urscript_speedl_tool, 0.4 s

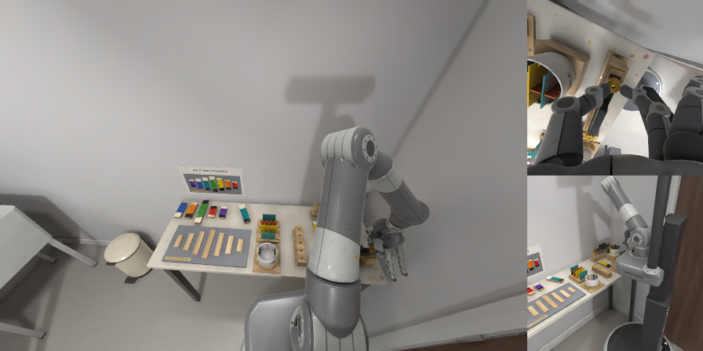R 501 772 368, 0 100 0, 28 0 -96, 16, tips 0 -21 176, 30 122 160, 0 18 178, -30 125 157. Base. Camera 923, 0 67 74, 100 0 0

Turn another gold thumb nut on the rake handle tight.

speedl(in_tool([-0.002, -0.002, 0.018, 0.01, 0.00, 0.97]), a=5)
rq_move(229)
set_thumb([0.000, 0.000, 0.000])
set_index([0.000, 0.000, 0.000])
set_middle([0.000, 0.000, 0.000])
set_ring([0.000, 0.000, 0.000])
set_base([0.000, 0.000, 0.000])
